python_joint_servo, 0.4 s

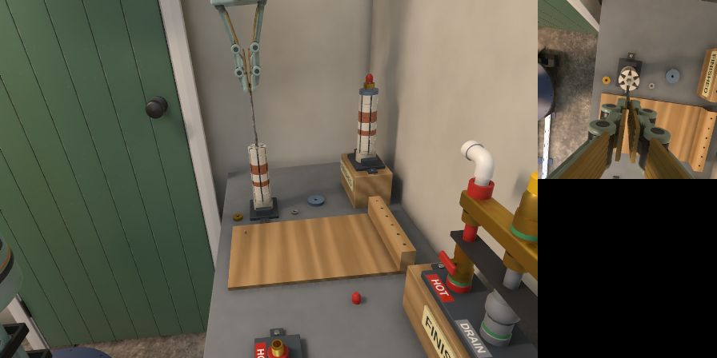R joints -19 32 107 0 41 -72, 715 232 370, 0 0 -100, 100 0 0, 3. Torso joints 220. Base. Camera 737 -580 534, 0 89 -46, 100 -5 -9
arm.servo_j([-0.326, 0.560, 1.871, 0.003, 0.713, -1.251])
arm.gripper.move(0.003)
torso.move(0.220)
base.move(0.000, 0.000, 0.000)

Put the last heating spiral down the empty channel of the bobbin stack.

arm.servo_j([-0.327, 0.598, 1.896, -0.001, 0.644, -1.247])
arm.gripper.move(0.000)
